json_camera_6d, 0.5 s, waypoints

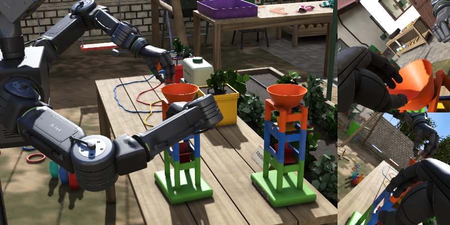R 12 43 1364, -21 66 72, -27 -75 61, 28, tips 13 19 104, 20 60 106, 5 60 105, -9 34 55, -18 33 50. L -11 -106 1521, 40 92 3, -71 29 64, 16, tips 12 -25 105, 20 -53 105, 5 -53 105, -8 -34 55, -18 -33 49. Base. Camera 795, -4 -94 -35
{"right": {"position": [0.012, 0.043, 1.364], "rotation": [-0.939, 0.073, -0.335, -0.274, -0.748, 0.605], "gripper": 0.028, "thumb": [0.013, 0.019, 0.104], "index": [0.020, 0.060, 0.106], "middle": [0.005, 0.060, 0.105], "ring": [-0.009, 0.034, 0.055], "little": [-0.018, 0.033, 0.050]}, "left": {"position": [-0.011, -0.106, 1.521], "rotation": [-0.579, 0.281, -0.765, -0.710, 0.288, 0.643], "gripper": 0.016, "thumb": [0.012, -0.025, 0.105], "index": [0.020, -0.053, 0.105], "middle": [0.005, -0.053, 0.105], "ring": [-0.008, -0.034, 0.055], "little": [-0.018, -0.033, 0.049]}, "base": [0.000, 0.000, 0.000]}

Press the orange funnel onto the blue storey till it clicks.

{"right": {"position": [0.012, 0.043, 1.363], "rotation": [-0.940, 0.073, -0.335, -0.274, -0.748, 0.605], "gripper": 0.029, "thumb": [0.013, 0.018, 0.104], "index": [0.020, 0.060, 0.106], "middle": [0.005, 0.060, 0.105], "ring": [-0.009, 0.034, 0.055], "little": [-0.018, 0.033, 0.049]}, "left": {"position": [0.030, -0.084, 1.495], "rotation": [-0.576, 0.302, -0.759, -0.806, -0.056, 0.590], "gripper": 0.016, "thumb": [0.013, -0.025, 0.104], "index": [0.020, -0.054, 0.105], "middle": [0.005, -0.054, 0.105], "ring": [-0.008, -0.034, 0.055], "little": [-0.018, -0.033, 0.049]}, "base": [0.000, -0.001, -0.001]}
